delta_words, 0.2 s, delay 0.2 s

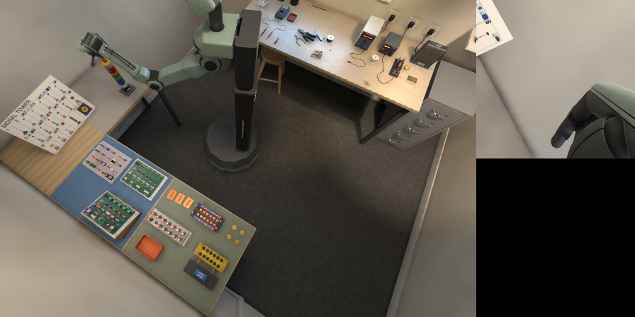R -862 942 1008, -6 89 45, -94 -21 28, 21, tips 20 28 149, 20 84 150, 8 53 89, -14 48 79. Base. Camera 2076, 0 94 34, 100 0 0

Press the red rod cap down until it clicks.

R right 5 down 3 away 14 tipnear 14 ccw 3 tipleft 8 close 1t500500500i499500500m500500500r500500500 B500500500
